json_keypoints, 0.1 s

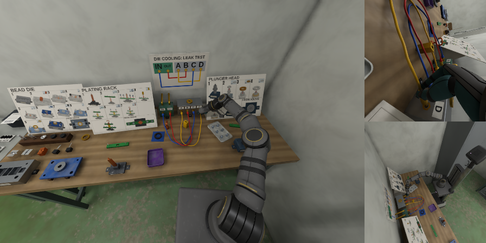R 657 70 54, 49 10 -87, -22 97 -1, 0, tips 13 32 105, 13 49 106, 6 37 56. Base. Head 3 47. Camera 19 163 661, 68 4 -74, 6 -100 0
{"arm": {"points": [598.7, 57.7, 157.8, 659.7, 60.1, 54.1, 655.2, 79.6, 53.8], "thumb": [12.6, 31.5, 105.4], "index": [13.2, 48.6, 106.2], "middle": [5.7, 37.2, 56.0]}, "base": [0.0, 0.0, 0.000], "head": [0.060, 0.827]}

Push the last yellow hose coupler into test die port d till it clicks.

{"arm": {"points": [609.4, 59.6, 159.2, 670.7, 61.9, 55.6, 666.2, 81.4, 55.3], "thumb": [12.6, 39.4, 103.2], "index": [14.3, 40.9, 103.9], "middle": [5.7, 37.2, 56.1]}, "base": [0.1, 0.0, 0.000]}
